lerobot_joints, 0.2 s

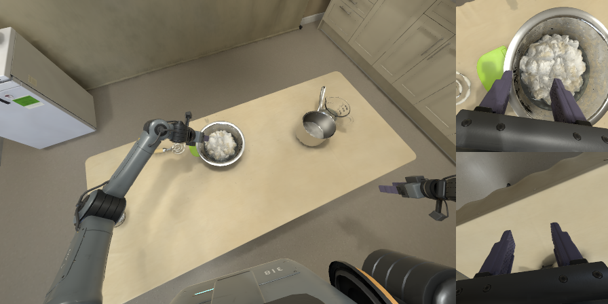R joints 94 125 -112 93 -61 3 61, 142 -709 953, 20 -1 -98, 4 100 0, 55. L joints 50 20 -57 73 -62 -34 -94, 592 39 907, 29 -33 -90, -49 -86 16, 58. Torso joints 507. Base. Camera 214 -13 1614, 35 -9 -93, -24 -97 0
{"right_j1.pos": 93.7, "right_j2.pos": 124.6, "right_j3.pos": -111.9, "right_j4.pos": 93.1, "right_j5.pos": -61.2, "right_j6.pos": 2.6, "right_j7.pos": 60.9, "right_grip.pos": 59, "left_j1.pos": 50.0, "left_j2.pos": 19.6, "left_j3.pos": -57.0, "left_j4.pos": 73.0, "left_j5.pos": -61.8, "left_j6.pos": -33.6, "left_j7.pos": -93.7, "left_grip.pos": 61, "t1.pos": 507.1, "forward.pos": 0.0, "left.pos": 0.0, "turn_left.pos": 0.0}

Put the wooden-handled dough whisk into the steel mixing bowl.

{"right_j1.pos": 93.6, "right_j2.pos": 124.3, "right_j3.pos": -111.7, "right_j4.pos": 92.7, "right_j5.pos": -61.4, "right_j6.pos": 2.7, "right_j7.pos": 60.8, "right_grip.pos": 59, "left_j1.pos": 50.0, "left_j2.pos": 19.3, "left_j3.pos": -57.0, "left_j4.pos": 72.9, "left_j5.pos": -61.6, "left_j6.pos": -33.6, "left_j7.pos": -93.7, "left_grip.pos": 61, "t1.pos": 507.1, "forward.pos": 2.9, "left.pos": 28.7, "turn_left.pos": -3.3}
